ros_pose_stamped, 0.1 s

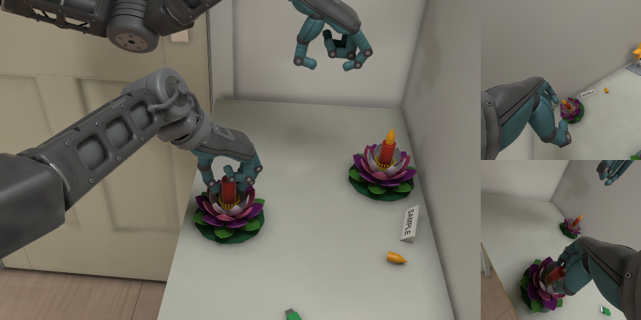R 550 34 86, 0 -1 -100, 90 44 -1, 30, tips 15 24 124, 24 69 125, 6 69 125, -10 40 66. L 703 146 245, 0 -6 -100, -100 -1 0, 25, tips 16 -19 107, 16 -75 107, 6 -43 74, -10 -40 66. Base. Camera 639 -572 647, -9 76 -64, 99 11 0
right_pose: {position: {x: 0.5503, y: 0.0337, z: 0.0862}, orientation: {x: 0.527, y: 0.850, z: -0.005, w: 0.002}}
right_gripper: {position: 0.0296}
right_thumb: {thumb_x: 0.0147, thumb_y: 0.0244, thumb_z: 0.1241}
right_index: {index_x: 0.0241, index_y: 0.0688, index_z: 0.1253}
right_middle: {middle_x: 0.0064, middle_y: 0.0691, middle_z: 0.1253}
right_ring: {ring_x: -0.0098, ring_y: 0.0400, ring_z: 0.0658}
left_pose: {position: {x: 0.7031, y: 0.1457, z: 0.2450}, orientation: {x: 0.709, y: -0.704, z: 0.020, w: 0.020}}
left_gripper: {position: 0.0248}
left_thumb: {thumb_x: 0.0160, thumb_y: -0.0193, thumb_z: 0.1067}
left_index: {index_x: 0.0164, index_y: -0.0749, index_z: 0.1073}
left_middle: {middle_x: 0.0061, middle_y: -0.0433, middle_z: 0.0739}
left_ring: {ring_x: -0.0102, ring_y: -0.0400, ring_z: 0.0655}
base: {forward: 0.0000, left: 0.0000, turn_left: 0.000}

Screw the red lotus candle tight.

right_pose: {position: {x: 0.5514, y: 0.0340, z: 0.0862}, orientation: {x: 0.355, y: 0.935, z: -0.001, w: 0.000}}
right_gripper: {position: 0.0301}
right_thumb: {thumb_x: 0.0148, thumb_y: 0.0244, thumb_z: 0.1241}
right_index: {index_x: 0.0233, index_y: 0.0693, index_z: 0.1252}
right_middle: {middle_x: 0.0064, middle_y: 0.0689, middle_z: 0.1254}
right_ring: {ring_x: -0.0098, ring_y: 0.0402, ring_z: 0.0655}
left_pose: {position: {x: 0.7033, y: 0.1464, z: 0.2453}, orientation: {x: 0.709, y: -0.704, z: 0.020, w: 0.020}}
left_gripper: {position: 0.0250}
left_thumb: {thumb_x: 0.0161, thumb_y: -0.0199, thumb_z: 0.1072}
left_index: {index_x: 0.0164, index_y: -0.0749, index_z: 0.1072}
left_middle: {middle_x: 0.0061, middle_y: -0.0436, middle_z: 0.0737}
left_ring: {ring_x: -0.0103, ring_y: -0.0404, ring_z: 0.0650}
